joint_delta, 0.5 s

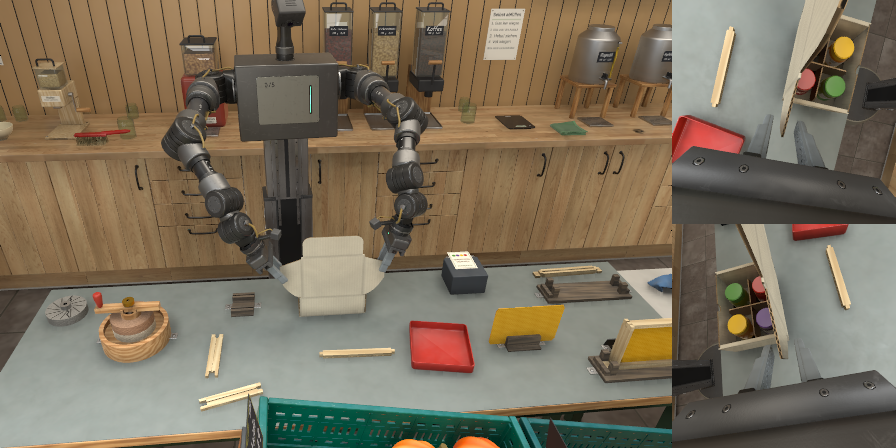R joints 86 14 -127 59 -19 32 -110, 661 -79 1024, 4 59 -81, 100 -7 0, 30. L joints 91 15 -134 48 -39 43 -133, 682 216 1047, -2 -34 -94, -100 7 -1, 30. Torso joints 936. Base. Camera 1853 -140 1910, -84 15 -51, 17 98 1

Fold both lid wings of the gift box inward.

R497496500493501502500494 L498499499496502502499494 B500500500
